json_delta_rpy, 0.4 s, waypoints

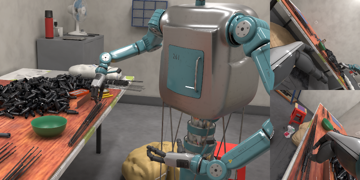R 254 -498 59, -1 0 -100, 85 53 -1, 12, tips 15 28 124, 15 66 125, 6 44 74. L 318 111 61, -28 -96 8, -94 29 17, 96, tips 15 12 123, 21 -106 124, 4 -106 125. Camera 1037 902 553, -57 -78 -26, -81 58 4

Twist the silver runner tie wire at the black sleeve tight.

{"right": {"position": {"x": 0.3, "y": -0.4, "z": -0.3}, "rotation": {"roll": 0.1, "pitch": -0.4, "yaw": -40.6}, "thumb": {"thumb_x": 0.0, "thumb_y": -0.8, "thumb_z": 0.1}, "index": {"index_x": -0.1, "index_y": -0.4, "index_z": 0.0}, "middle": {"middle_x": -0.2, "middle_y": 0.0, "middle_z": -0.5}}, "left": {"position": {"x": 0.2, "y": 0.1, "z": 0.0}}}
